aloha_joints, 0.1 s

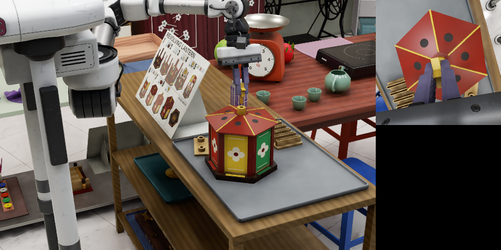R joints -73 108 81 112 -123 -82 -124, 658 40 245, -3 -28 -96, -99 12 0, 10. Torso joints 585. Base. Camera -50 -1342 894, 33 84 -44, 93 -38 -2
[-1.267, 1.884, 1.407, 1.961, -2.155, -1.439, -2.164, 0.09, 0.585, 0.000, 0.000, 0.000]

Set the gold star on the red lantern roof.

[-1.267, 1.868, 1.423, 1.970, -2.139, -1.428, -2.162, 0.00, 0.585, 0.000, 0.000, 0.000]
